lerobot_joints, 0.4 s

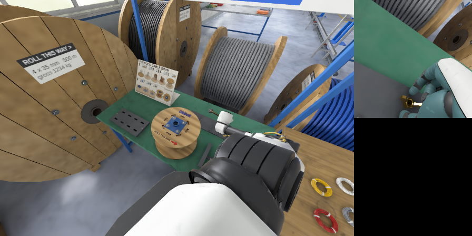R joints -27 51 79 11 -53 98, 224 -662 803, 0 0 -100, 15 -99 0, 15, tips 15 25 125, 15 68 125, 6 43 75, -10 40 66, -22 39 60. Torso joints 450. Base. Head -41 51. Camera 47 -56 1546, 48 -41 -78, -66 -76 0
{"j1.pos": -26.8, "j2.pos": 51.4, "j3.pos": 78.7, "j4.pos": 10.8, "j5.pos": -52.8, "j6.pos": 98.3, "grip.pos": 16, "thumb_x.pos": 15.2, "thumb_y.pos": 25.3, "thumb_z.pos": 124.7, "index_x.pos": 15.2, "index_y.pos": 68.1, "index_z.pos": 125.3, "middle_x.pos": 6.4, "middle_y.pos": 43.3, "middle_z.pos": 74.5, "ring_x.pos": -9.8, "ring_y.pos": 40.4, "ring_z.pos": 66.4, "little_x.pos": -21.6, "little_y.pos": 39.2, "little_z.pos": 59.9, "t1.pos": 449.6, "forward.pos": 0.0, "left.pos": 0.0, "turn_left.pos": 0.0, "pan.pos": -40.9, "tilt.pos": 51.0}

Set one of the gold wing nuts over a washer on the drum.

{"j1.pos": -26.7, "j2.pos": 51.3, "j3.pos": 78.5, "j4.pos": 10.7, "j5.pos": -52.7, "j6.pos": 98.3, "grip.pos": 8, "thumb_x.pos": 15.2, "thumb_y.pos": 31.6, "thumb_z.pos": 124.6, "index_x.pos": 15.2, "index_y.pos": 64.1, "index_z.pos": 125.3, "middle_x.pos": 6.4, "middle_y.pos": 43.3, "middle_z.pos": 74.7, "ring_x.pos": -9.9, "ring_y.pos": 39.7, "ring_z.pos": 66.6, "little_x.pos": -21.4, "little_y.pos": 39.1, "little_z.pos": 60.0, "t1.pos": 449.5, "forward.pos": 0.2, "left.pos": 0.0, "turn_left.pos": 0.0, "pan.pos": -40.9, "tilt.pos": 51.0}
